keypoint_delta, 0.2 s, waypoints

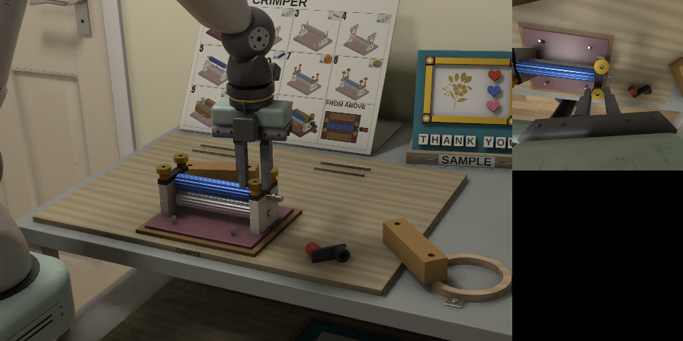R -26 500 1181, 0 100 1, 96 1 -27, 23. Camera 611, -2 38 92, 100 5 0

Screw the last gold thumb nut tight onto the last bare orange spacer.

R500500500514500513486500486
